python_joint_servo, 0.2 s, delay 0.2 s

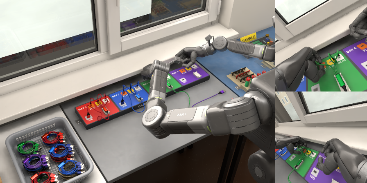R joints 63 24 -64 61 99 -35 16, 636 -19 79, -15 76 -63, 98 19 0, 6, tips 17 32 106, 18 62 108, 6 44 74, -10 41 66, -21 39 59. L joints 57 26 -56 76 34 -54 47, 650 122 37, 10 -23 -97, -100 0 -10, 0, tips 19 -38 106, 19 -54 108, 6 -46 62, -10 -44 55, -22 -42 50. Torso joints 243. Base. Camera -456 890 1160, 64 -39 -67, -52 -86 0
right.servo_j([1.093, 0.419, -1.108, 1.072, 1.723, -0.618, 0.285])
right.gripper.move(0.006)
right.move_thumb(0.017, 0.032, 0.106)
right.move_index(0.018, 0.062, 0.108)
right.move_middle(0.006, 0.044, 0.074)
right.move_ring(-0.010, 0.041, 0.066)
right.move_little(-0.021, 0.039, 0.059)
left.servo_j([0.986, 0.460, -0.970, 1.329, 0.593, -0.940, 0.828])
left.gripper.move(0.000)
left.move_thumb(0.019, -0.038, 0.106)
left.move_index(0.019, -0.054, 0.108)
left.move_middle(0.006, -0.046, 0.062)
left.move_ring(-0.010, -0.044, 0.055)
left.move_little(-0.022, -0.042, 0.050)
torso.move(0.243)
base.move(0.000, 0.000, 0.000)

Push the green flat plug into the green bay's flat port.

right.servo_j([1.094, 0.416, -1.107, 1.066, 1.725, -0.620, 0.282])
right.gripper.move(0.005)
right.move_thumb(0.018, 0.032, 0.106)
right.move_middle(0.006, 0.043, 0.074)
right.move_ring(-0.010, 0.041, 0.065)
left.servo_j([0.980, 0.454, -0.978, 1.320, 0.575, -0.937, 0.830])
left.move_thumb(0.022, -0.064, 0.084)
left.move_index(0.025, -0.029, 0.085)
left.move_middle(0.007, -0.046, 0.061)
left.move_ring(-0.011, -0.044, 0.055)
left.move_little(-0.022, -0.043, 0.051)
